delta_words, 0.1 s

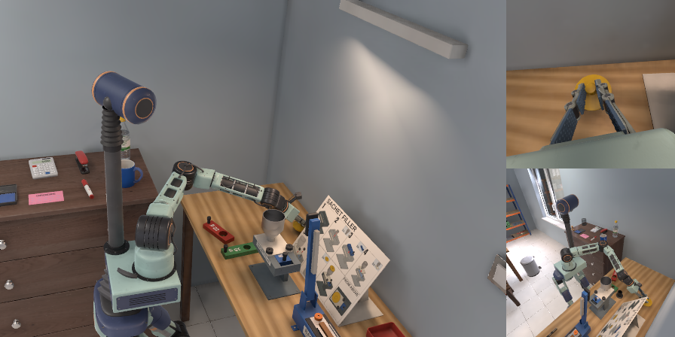R 332 1261 1850, 59 67 45, 60 1 -80, 23. Base. Camera 2099, 4 48 88, 100 -9 0

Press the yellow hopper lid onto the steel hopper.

R left 5 up 47 near 3 ccw 1 close 11
